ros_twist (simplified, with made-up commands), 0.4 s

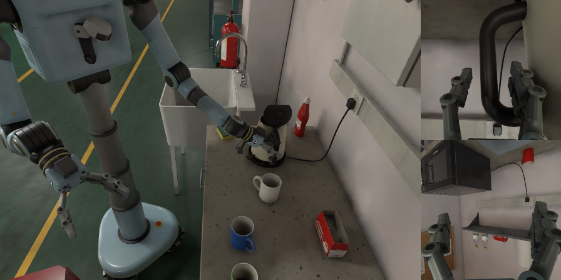R 605 -248 410, 87 13 -47, -14 99 1, 104. L 587 482 143, 62 59 -52, -68 73 2, 54. Camera 1010 -324 894, -56 54 -63, 69 72 0

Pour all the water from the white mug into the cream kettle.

right_twist: {linear: {x: 0.000, y: 0.000, z: 0.000}, angular: {x: 0.00, y: 0.00, z: 0.00}}
right_gripper: {position: 0.104}
left_twist: {linear: {x: -0.024, y: -0.023, z: 0.019}, angular: {x: 0.00, y: 0.00, z: 0.00}}
left_gripper: {position: 0.054}
